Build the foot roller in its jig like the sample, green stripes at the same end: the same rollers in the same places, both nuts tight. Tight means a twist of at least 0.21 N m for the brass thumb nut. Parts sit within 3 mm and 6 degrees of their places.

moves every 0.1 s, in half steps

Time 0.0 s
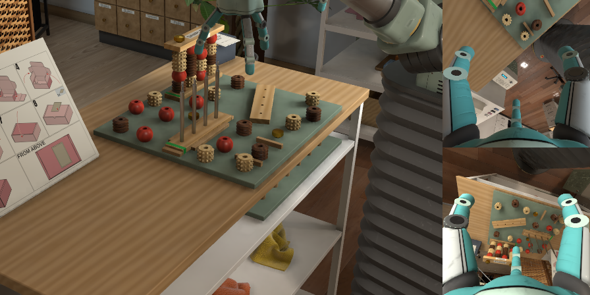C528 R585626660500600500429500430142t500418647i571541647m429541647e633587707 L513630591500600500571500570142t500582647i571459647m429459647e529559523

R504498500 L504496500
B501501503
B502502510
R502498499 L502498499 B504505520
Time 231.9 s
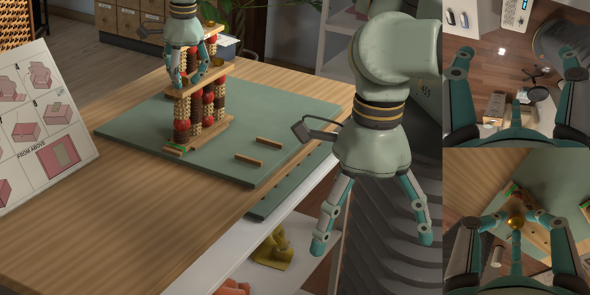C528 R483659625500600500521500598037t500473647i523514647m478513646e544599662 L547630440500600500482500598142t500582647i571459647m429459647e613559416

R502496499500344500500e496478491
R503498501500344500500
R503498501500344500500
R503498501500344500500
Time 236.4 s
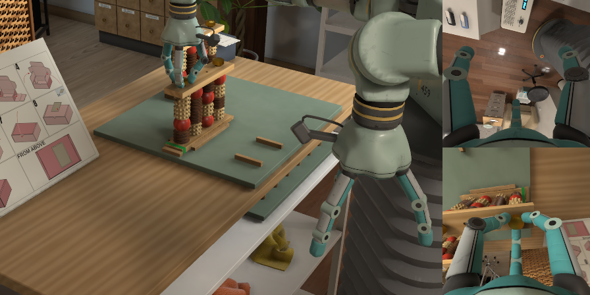C528 R483659625500600500407500464023t500481646i517509646m483510646e543613662 L547630440500600500482500598142t500582647i571459647m429459647e613559415

Rt500509496i487494493m511491494
Rt500510495i485493492m513490493
Rt500508497i488495495m510492495
Rt500507497i490496495m508494495
R503496501500496500500t500502499i496498499m503498499
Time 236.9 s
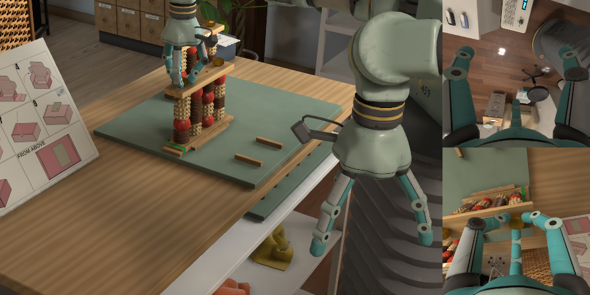C528 R483659625500600500404500471023t500481646i517509646m483510646e543613662 L547630440500600500482500598142t500582647i571459647m429459647e613559415

R503496501500486500500t500499500i501500500m499500500
R503496501500448500500t500498500i502501500m498501500
R503498501500406500500t500497500i502502500m497501500
R504498500500372500500t500497500i502502500m497502500
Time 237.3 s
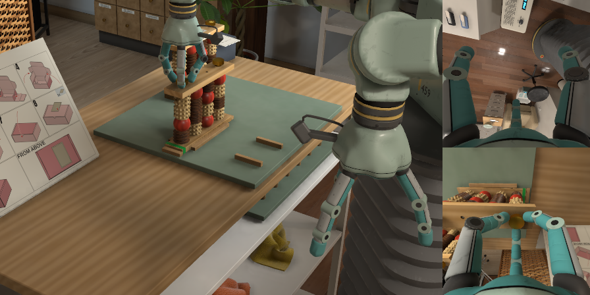C528 R483659625500600500417500445029t500478646i519511647m481511646e543612662 L548630440500600500482500598142t500582647i571459647m429459647e613559415

R504498498500354500500
R504498498500348500500t500498500i502501500m498501500
R502498499500344500500
R503498501500344500500t500498500i502501500
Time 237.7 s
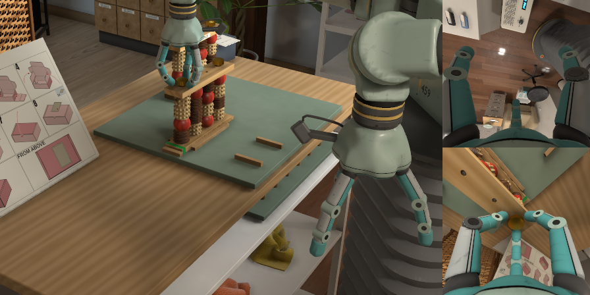C528 R483659625500600500482500402034t500475646i521512647m479513646e543609662 L547630440500600500482500598142t500582647i571459647m429459647e613559415

R503496501498344501500m499500500
R503498501498344501500
R503498501500344500500
R502498499501344502500
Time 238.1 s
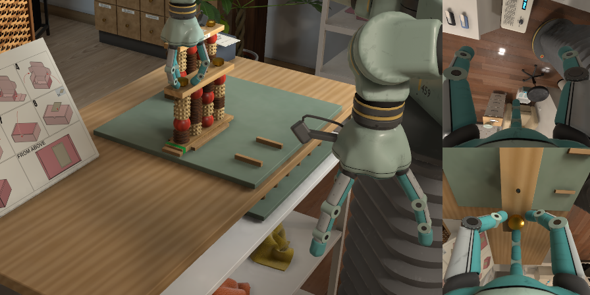C528 R483659625500600500560500420036t500474646i522513647m478513646e543605662 L548630440500600500482500598142t500582647i571459647m429459647e613559415

R502498499501344502500
R504496498498344501500
R503496501500344500500
R503496501500344500500
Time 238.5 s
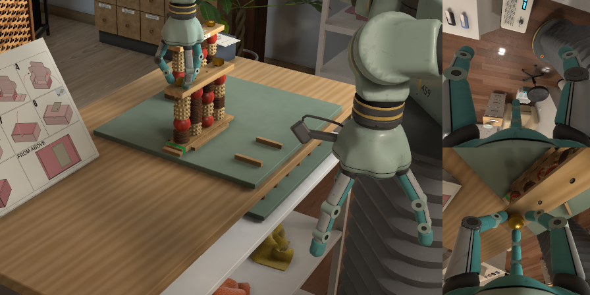C528 R483659625500600500600500491036t500474646i522513647m478513646e543603662 L547630440500600500482500598142t500582647i571459647m429459647e613559415

R503498501500344500500
R502498499498344501500
R502498499498344501500
R502496499498344501500
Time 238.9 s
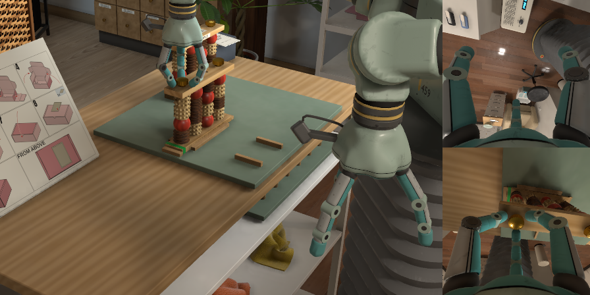C528 R483659625500600500574500567036t500474646i522513647m478513646e544600662 L547630440500600500482500598142t500582647i571459647m429459647e613559415

R503496501501344502500
R503496501501344502500
R504498500501344502500
R504498498500344500500
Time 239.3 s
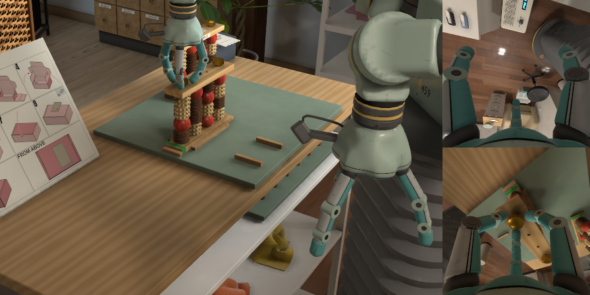C528 R483659625500600500501500600036t500474646i522513647m478513646e544598662 L547630440500600500482500598142t500582647i571459647m429459647e613559415

R504498498500342500500
R502496499500342500500
R503496501500344500500
R503498501500344500500
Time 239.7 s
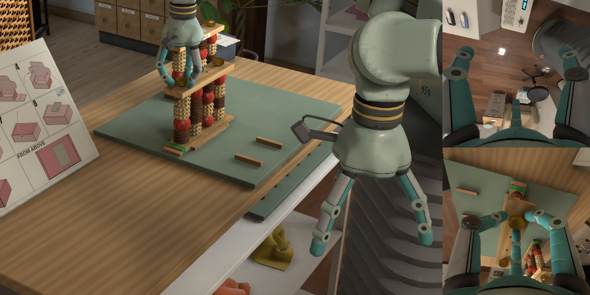C528 R483659625500600500434500575036t500474646i522513647m478513646e544596662 L547630440500600500482500598142t500582647i571459647m429459647e613559415

R503496501500352500500
R503498501500390500500
R503496501500434500500
hold
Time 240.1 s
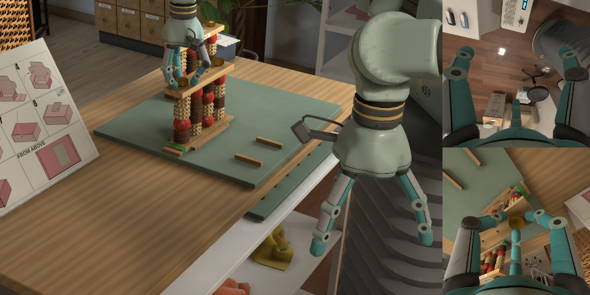C528 R483659625500600500402500517036t500474646i522513647m478513646e544594661 L547630440500600500482500598142t500582647i571459647m429459647e613559415

hold
R502498499
hold
R502498499500502500500t500503500i496498500m503498500
R502498499500506500500t500511500i490494500m509495500
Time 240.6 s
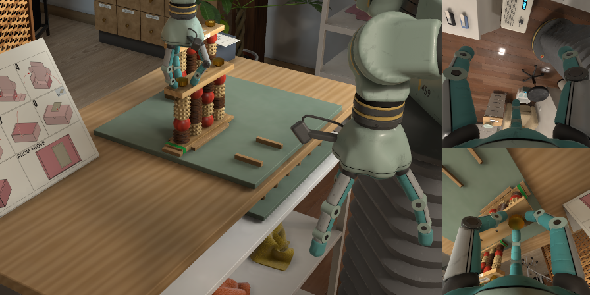C528 R483659625500600500401500515036t500474646i522513647m478512646e544594661 L547630440500600500482500598142t500582647i571459647m429459647e613559415

R503496501500518500500t500507500i495497499m505497500
R503498501500554500500t500506498i491495496m509495496
R503498501500592500500t500512493i482489489m518490489e499502498
R503498501500624500500t500520488i473485481m526484481
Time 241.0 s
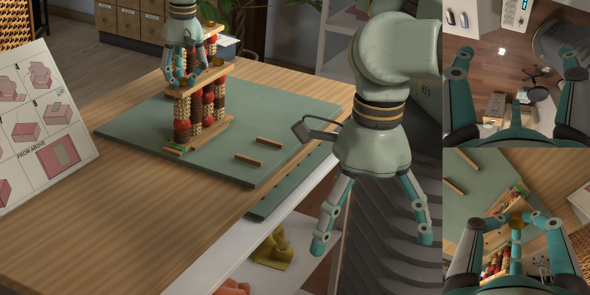C528 R483659625500600500404500529023t500481646i517509646m483510646e544595661 L548630440500600500482500598142t500582647i571459647m429459647e613559415

R502496499500638500500t500520488i472486481m526484482
R504494498500644500500t500520489m524484483
R504494498500646500500
R503494501500646500500
